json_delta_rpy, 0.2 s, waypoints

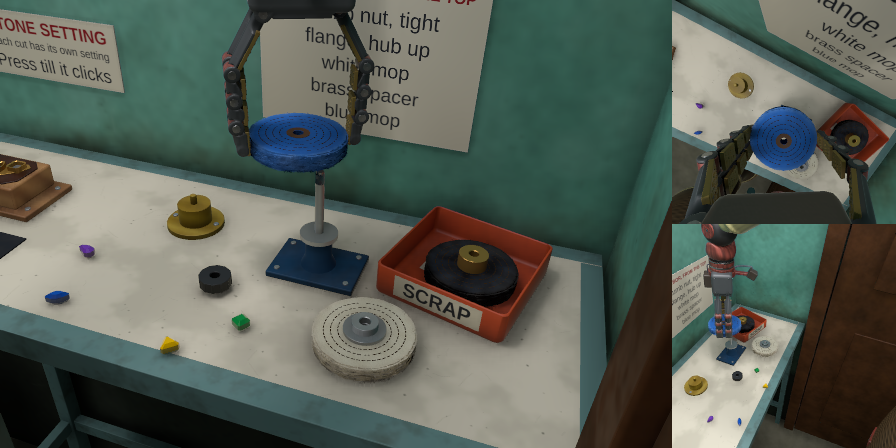R 727 87 161, 1 2 -100, 73 -68 -1, 97. Camera 292 -268 424, 68 48 -55, 59 -81 3

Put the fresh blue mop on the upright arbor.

{"arm": {"position": {"x": 3.3, "y": -22.0, "z": -5.3}, "rotation": {"roll": -0.4, "pitch": 0.0, "yaw": 0.0}, "grip": 0.69}}
